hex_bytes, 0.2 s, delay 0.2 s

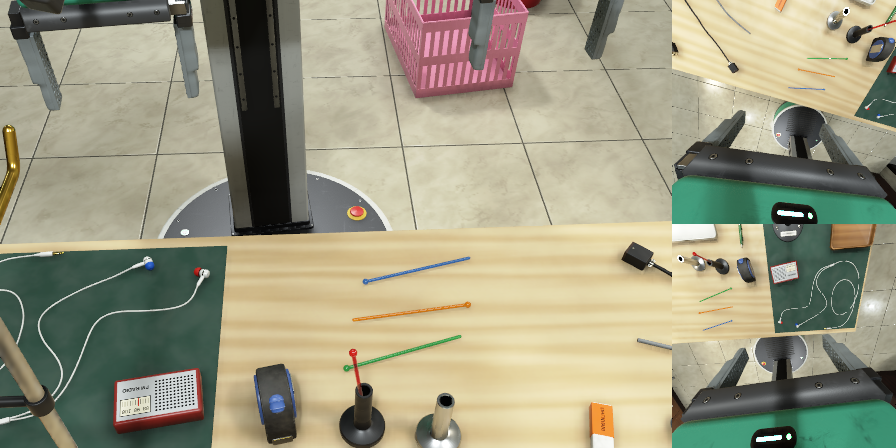R -190 372 515, 0 100 0, -99 0 -15, 110. L 197 387 598, 0 100 0, -99 0 -15, 110. Camera 711, 0 73 68, 100 0 0

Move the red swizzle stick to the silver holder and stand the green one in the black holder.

83D7A986F80488C7FF7058008047FF800800800000
